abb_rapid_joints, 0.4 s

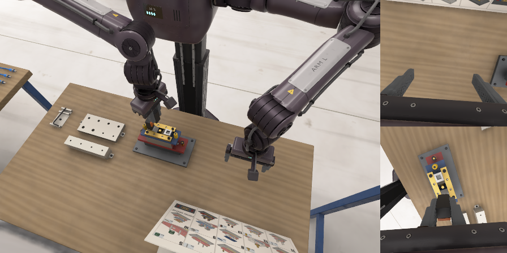R joints 114 4 -111 106 -65 18 -65, 381 40 247, 0 -1 -100, 97 -25 0, 21. L joints 112 69 -129 108 -70 2 -53, 423 362 172, 0 0 -100, 1 -100 0, 110. Torso joints 871. Base. Camera 709 287 857, -46 -18 -87, -31 95 -3
T_ROB_R: MoveAbsJ [114.0,4.4,-111.4,105.8,-65.1,17.8,-64.6], vmax, fine, tool0;
T_ROB_R: g_MoveTo 21.3;
T_ROB_L: MoveAbsJ [111.6,68.9,-128.9,107.8,-69.9,1.5,-53.0], vmax, fine, tool0;
T_ROB_L: g_MoveTo 110.0;
Set_torso [871.2];
Set_base [0.0,0.0,0.0];

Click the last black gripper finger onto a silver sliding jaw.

T_ROB_R: MoveAbsJ [110.0,-3.5,-115.3,99.6,-61.0,15.1,-77.1], vmax, fine, tool0;
T_ROB_R: g_MoveTo 0.3;
T_ROB_L: MoveAbsJ [111.7,68.8,-128.8,108.0,-70.1,1.6,-52.8], vmax, fine, tool0;
Set_torso [870.1];
Set_base [0.1,-0.1,0.0];
